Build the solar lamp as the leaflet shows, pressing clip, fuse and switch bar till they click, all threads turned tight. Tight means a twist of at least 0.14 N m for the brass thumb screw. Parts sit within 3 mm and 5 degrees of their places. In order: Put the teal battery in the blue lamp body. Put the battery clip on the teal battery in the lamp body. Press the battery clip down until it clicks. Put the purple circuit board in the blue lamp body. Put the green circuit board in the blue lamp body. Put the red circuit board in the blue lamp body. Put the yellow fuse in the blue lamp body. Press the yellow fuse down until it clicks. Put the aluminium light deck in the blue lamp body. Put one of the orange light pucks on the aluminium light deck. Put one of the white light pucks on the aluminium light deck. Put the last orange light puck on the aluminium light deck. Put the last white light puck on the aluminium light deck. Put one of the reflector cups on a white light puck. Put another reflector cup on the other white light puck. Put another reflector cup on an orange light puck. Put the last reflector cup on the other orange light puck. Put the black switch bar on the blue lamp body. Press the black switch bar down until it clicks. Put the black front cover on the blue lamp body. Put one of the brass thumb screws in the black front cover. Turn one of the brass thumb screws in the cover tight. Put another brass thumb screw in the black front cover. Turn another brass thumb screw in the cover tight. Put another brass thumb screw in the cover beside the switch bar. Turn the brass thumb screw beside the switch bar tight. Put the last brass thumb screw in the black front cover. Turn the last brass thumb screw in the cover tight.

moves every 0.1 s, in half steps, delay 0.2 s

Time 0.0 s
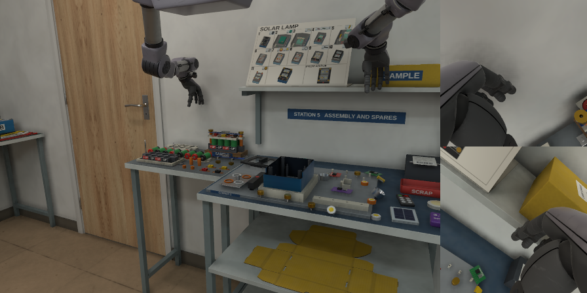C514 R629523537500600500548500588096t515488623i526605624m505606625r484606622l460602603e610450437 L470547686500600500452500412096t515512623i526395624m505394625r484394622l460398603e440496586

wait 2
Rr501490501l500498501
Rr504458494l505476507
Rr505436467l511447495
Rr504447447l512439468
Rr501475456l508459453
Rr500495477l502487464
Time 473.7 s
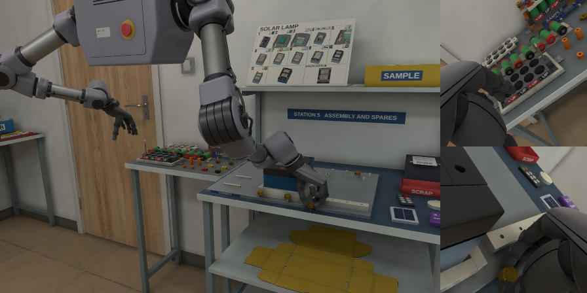C514 R569607491500600500600500502015t515530624i522560625m505560625r489540561l473538555e501530427 L398569601500600500451500413096t515512623i526395624m505394625r484394622l460398603e322500533

R500456500
R500460500
R500482500i499493498r500501498l500501498
Rt501513496i499492497
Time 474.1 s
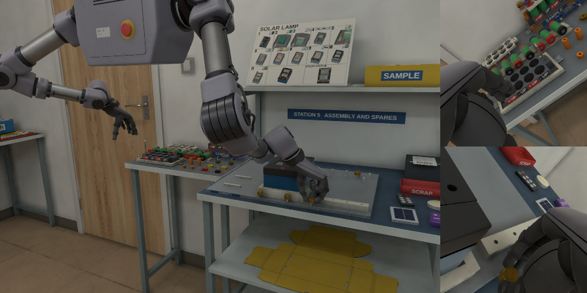C514 R569601491500600500600500502015t515530624i522560625m505560625r488541558l473539553e503528424 L398569601500600500451500413096t515512623i526395624m505394625r484394622l460398603e322500533

Rt501512497i499493498
Rr500501499l500501499
B491500500
B477500500
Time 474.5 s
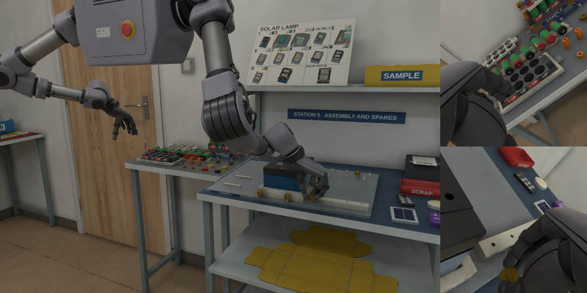C514 R569600491500600500600500502015t515530624i522559625m505560625r488542556l472540551e503528424 L398569601500600500451500413096t515512623i526395624m505394625r484394622l460398603e322500533

B462499500
B455499499
B458499499
B472500500
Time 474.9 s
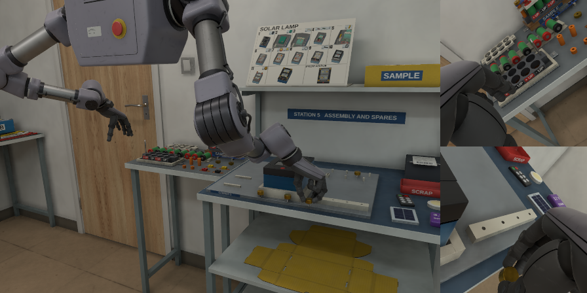C514 R563600479500600500600500502015t515530624i522559625m505560625r488543556l472540550e497528412 L392569589500600500451500413096t515512623i526395624m505394625r484394622l460398603e315500522

hold
hold
hold
hold
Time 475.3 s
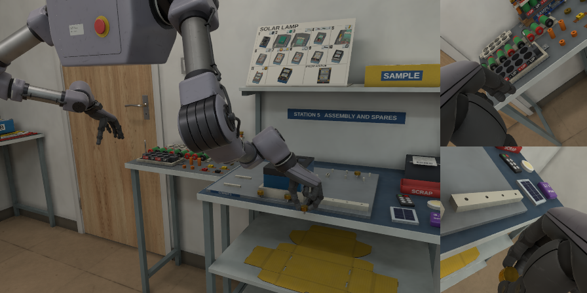C514 R559600473500600500600500502015t515530624i522559625m505560625r488543556l472540550e493528406 L388569583500600500451500413096t515512623i526395624m505394625r484394622l460398603e312500515

hold
hold
hold
R511474532500496500500i499493497m500495498
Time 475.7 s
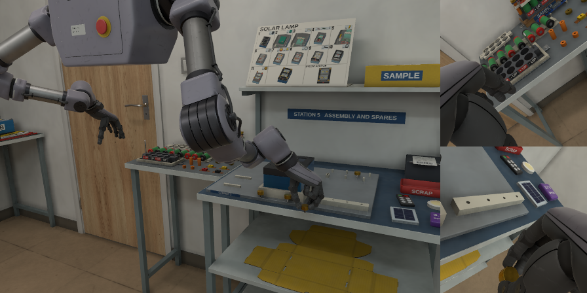C514 R560600474500600500600500502015t515530624i522559625m505560625r488543556l472540550e493528406 L388569584500600500451500413096t515512623i526395624m505394625r484394622l460398603e312500516

R521450566500494500500
R529436586500492500500t501513496i499492497
R528436585500490500500t501512497i499493498
R527436582500490500500
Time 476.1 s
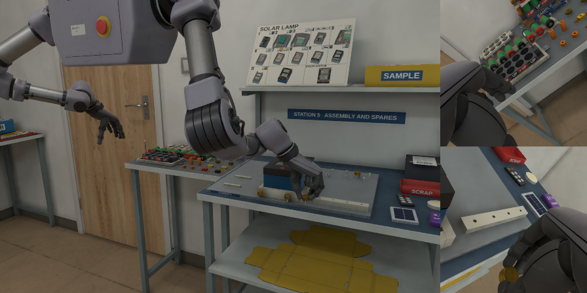C514 R563592484500600500600500505015t515530624i522559625m505560625r488543556l472540550e496532413 L388569584500600500451500413096t515512623i526395624m505394625r484394622l460398603e312500515

R526436584500492500500
R528442589500492500500
R528454589500490500500
R531466595500488500500
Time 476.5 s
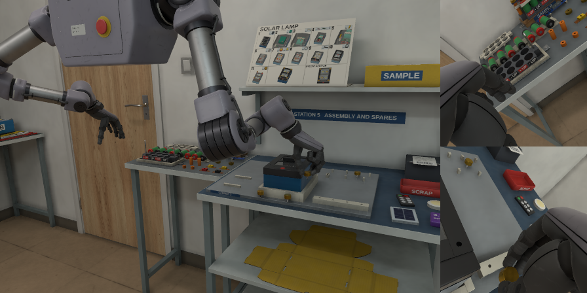C514 R569580501500600500599500512015t515530624i522559625m505560625r488543556l472540550e501540428 L388569584500600500451500413096t515512623i526395624m505394625r484394622l460398603e312500515

R533478596500490500500
R533488601500490500500
R532496603500490500500
R531498600500490500500t501514496i499491497m500494498
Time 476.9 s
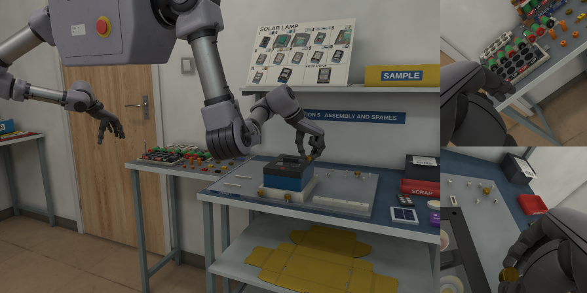C514 R575575521500600500598500519015t515530624i522559625m505560625r488543556l472540550e505545451 L388569583500600500451500413096t515512623i526395624m505394625r484394622l460398603e312500515

R532502598500490500500t501516495i499490496m500493497
R527512582500490500500t502518494m500492497
R521522562501492498500i499490496
R509520531
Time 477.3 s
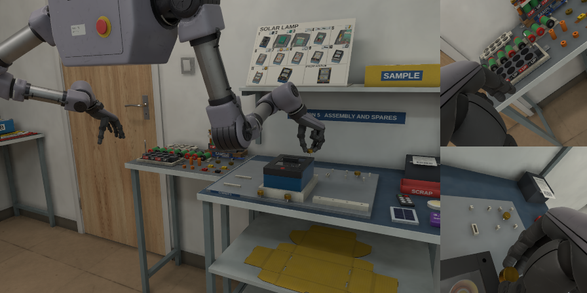C514 R581575541499600499596501526014t514530624i521559625m505560625r488543556l472540550e508544472 L388569584500600500451500413096t515512623i526395624m505394625r484394622l460398603e312500515

hold
Rt502514496i499491497m500493497
Rt502511497i499492497m500495497
hold
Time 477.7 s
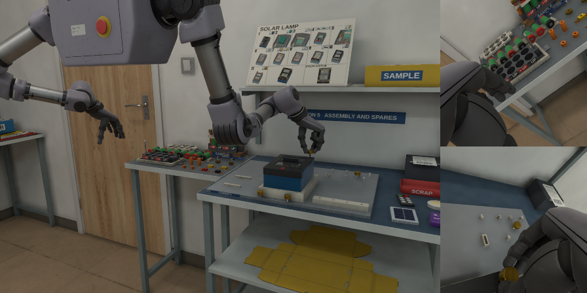C514 R583578545500600499596500528014t514531624i522559625m505560625r488543556l472540550e508543476 L388569583500600500451500413096t515512623i526395624m505394625r484394622l460398603e312500516

R501502498m500495498
R501506498502500501500
R501506498
R501504498
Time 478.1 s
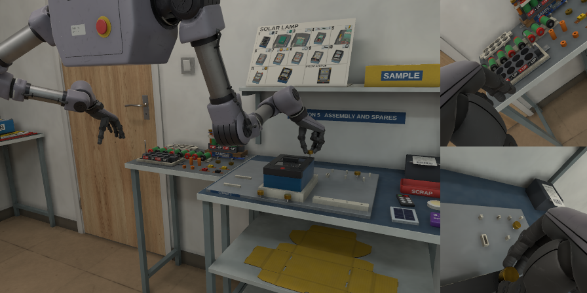C514 R583578545500600500596500528015t515530624i522559625m505560625r488543556l472540550e508543476 L388569583500600500451500413096t515512623i526395624m505394625r484394622l460398603e312500516

R500504500
R500508500
R500510500
R500510500
